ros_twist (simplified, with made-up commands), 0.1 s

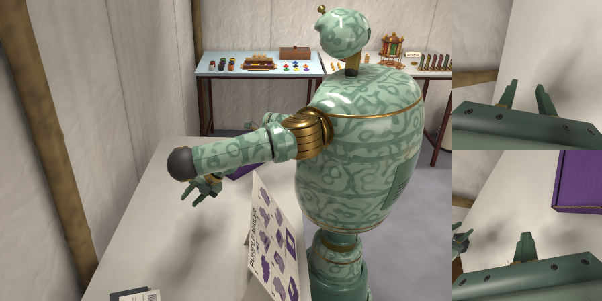R 443 5 135, 32 53 -78, 28 -84 -46, 0. L 435 306 135, 48 42 -77, -55 -54 -64, 38. Base. Camera -403 1007 982, 59 -63 -51, -74 -67 -3

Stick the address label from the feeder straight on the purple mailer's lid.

right_twist: {linear: {x: 0.000, y: 0.000, z: 0.000}, angular: {x: 0.00, y: 0.00, z: 0.00}}
right_gripper: {position: 0.000}
left_twist: {linear: {x: -0.114, y: 0.198, z: -0.026}, angular: {x: 0.46, y: -0.13, z: 0.46}}
left_gripper: {position: 0.038}
cmd_vel: {linear: {x: 0.000, y: 0.000}, angular: {z: 0.00}}
